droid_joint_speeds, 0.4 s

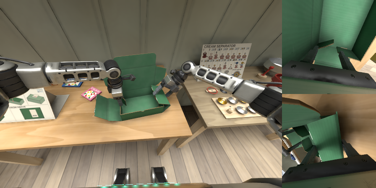R joints 63 40 -74 77 105 -70 17, 486 -129 80, -11 58 -80, 14 -79 -59, 79. L joints 82 30 -99 94 77 -76 -14, 467 107 82, 9 1 -100, -98 -16 -9, 68. Torso joints 419. Base. Head -2 48. Camera 117 -3 510, 66 -2 -75, -3 -100 0

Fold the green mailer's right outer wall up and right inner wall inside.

[-0.02, 0.00, 0.07, -0.03, 0.10, -0.03, -0.07, 0.00, 0.00, 0.04, 0.00, 0.03, 0.00, 0.00, -0.01, 0.37, 0.000, 0.000, 0.000, 0.000, 0.00, 0.00]
